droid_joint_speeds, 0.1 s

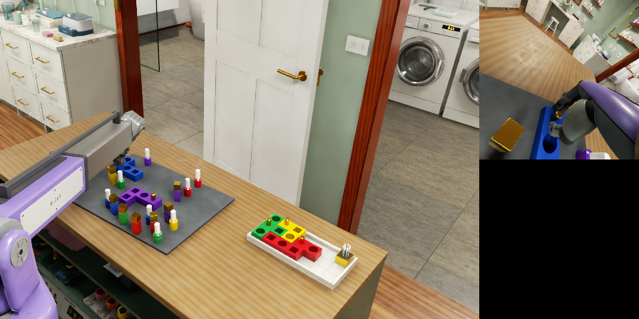R joints -42 81 302 32 -58 -60, 610 628 54, 0 0 -100, 0 100 0, 23, tips 15 28 122, 24 66 123, 7 67 123, -9 31 78, -18 32 70. Torso joints 702. Base. Camera 9 -794 982, 55 66 -52, 78 -62 5

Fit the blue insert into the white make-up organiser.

[0.01, -0.01, -0.003, 0.00, 0.00, -0.01, 0.75, 0.000, 0.000, 0.000, 0.000, 0.000, 0.000, 0.000, 0.000, 0.000, 0.000, 0.000, 0.000, 0.000, 0.000, 0.000, 0.000, 0.000, 0.000, 0.00]
